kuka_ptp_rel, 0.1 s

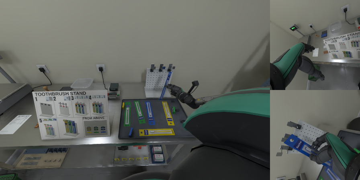R joints 49 102 -96 112 -42 -41 -112, 416 -545 190, 97 22 -8, 17 -90 -41, 21, tips 15 23 124, 24 59 126, 6 59 125, -10 43 56, -22 42 51. L joints 78 58 -35 107 69 -107 34, 459 292 485, 0 1 -100, -100 0 0, 96, tips 15 12 123, 21 -106 124, 4 -106 125, -13 -107 122, -28 -104 102. Torso joints 431. Base. Head -31 39. Camera 75 -45 602, 66 -41 -63, -52 -85 0

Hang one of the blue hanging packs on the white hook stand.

R: PTP_REL {A1 -0.07, A2 -2.34, A3 0.01, A4 -0.75, A5 2.70, A6 -6.66, A7 -2.68}
R: GRIP(6.1)
